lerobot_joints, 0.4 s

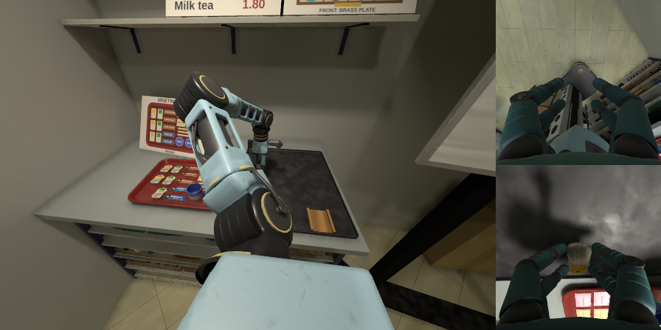R joints 131 43 92 87 56 62 -29, 81 -698 860, 0 -2 -100, 4 100 -2, 33, tips 19 -23 131, 19 26 131, -19 23 131, -19 -23 130. L joints 27 117 13 133 -44 101 0, 265 288 1070, 0 1 -100, 71 -70 0, 40, tips 19 28 131, 19 -28 131, -19 -28 131, -19 28 131. Torso joints 599. Base. Head -83 37. Camera 61 -88 1314, 10 -79 -60, -99 -12 0
{"right_j1.pos": 131.3, "right_j2.pos": 43.2, "right_j3.pos": 92.2, "right_j4.pos": 87.4, "right_j5.pos": 56.0, "right_j6.pos": 61.8, "right_j7.pos": -29.0, "right_grip.pos": 30, "right_thumb_x.pos": 18.7, "right_thumb_y.pos": -23.4, "right_thumb_z.pos": 130.8, "right_index_x.pos": 18.6, "right_index_y.pos": 26.1, "right_index_z.pos": 131.4, "right_middle_x.pos": -18.6, "right_middle_y.pos": 22.8, "right_middle_z.pos": 130.6, "right_ring_x.pos": -18.6, "right_ring_y.pos": -22.8, "right_ring_z.pos": 130.4, "left_j1.pos": 26.5, "left_j2.pos": 116.5, "left_j3.pos": 13.3, "left_j4.pos": 132.8, "left_j5.pos": -43.9, "left_j6.pos": 100.6, "left_j7.pos": -0.4, "left_grip.pos": 36, "left_thumb_x.pos": 18.6, "left_thumb_y.pos": 27.8, "left_thumb_z.pos": 131.3, "left_index_x.pos": 18.6, "left_index_y.pos": -28.1, "left_index_z.pos": 130.9, "left_middle_x.pos": -18.6, "left_middle_y.pos": -28.0, "left_middle_z.pos": 130.9, "left_ring_x.pos": -18.6, "left_ring_y.pos": 28.0, "left_ring_z.pos": 130.9, "t1.pos": 599.5, "forward.pos": 0.0, "left.pos": 0.0, "turn_left.pos": 0.0, "pan.pos": -83.1, "tilt.pos": 36.8}

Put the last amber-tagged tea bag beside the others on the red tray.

{"right_j1.pos": 121.5, "right_j2.pos": 25.7, "right_j3.pos": 102.7, "right_j4.pos": 94.9, "right_j5.pos": 60.9, "right_j6.pos": 63.1, "right_j7.pos": 6.0, "right_grip.pos": 27, "right_thumb_x.pos": 18.7, "right_thumb_y.pos": -21.5, "right_thumb_z.pos": 130.8, "right_index_x.pos": 18.6, "right_index_y.pos": 25.0, "right_index_z.pos": 131.1, "right_middle_x.pos": -18.6, "right_middle_y.pos": 22.4, "right_middle_z.pos": 130.2, "right_ring_x.pos": -18.6, "right_ring_y.pos": -23.1, "right_ring_z.pos": 130.2, "left_j1.pos": 26.6, "left_j2.pos": 116.4, "left_j3.pos": 13.2, "left_j4.pos": 132.8, "left_j5.pos": -43.9, "left_j6.pos": 100.7, "left_j7.pos": -0.5, "left_grip.pos": 36, "left_thumb_x.pos": 18.6, "left_thumb_y.pos": 28.0, "left_thumb_z.pos": 131.3, "left_index_x.pos": 18.6, "left_index_y.pos": -28.3, "left_index_z.pos": 131.5, "left_middle_x.pos": -18.6, "left_middle_y.pos": -28.2, "left_middle_z.pos": 131.5, "left_ring_x.pos": -18.6, "left_ring_y.pos": 28.2, "left_ring_z.pos": 131.5, "t1.pos": 599.5, "forward.pos": 0.0, "left.pos": -0.1, "turn_left.pos": 0.0, "pan.pos": -83.1, "tilt.pos": 36.9}
